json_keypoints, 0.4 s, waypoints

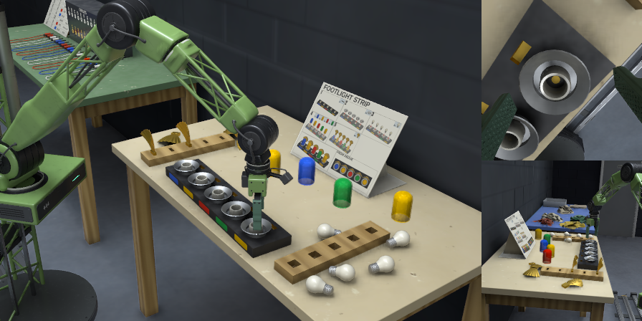R 923 -168 96, 2 -1 -100, 14 -99 1, 104. Base. Camera 1202 -1546 959, -21 87 -44, 97 23 0
{"arm": {"points": [920.3, -166.7, 216.2, 914.2, -106.7, 95.3, 932.1, -229.3, 97.1]}, "base": [0.0, 0.0, 0.000]}

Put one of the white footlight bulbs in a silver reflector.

{"arm": {"points": [940.7, -191.8, 221.9, 916.3, -155.2, 94.1, 995.7, -248.7, 112.4]}, "base": [0.0, -0.2, 0.000]}
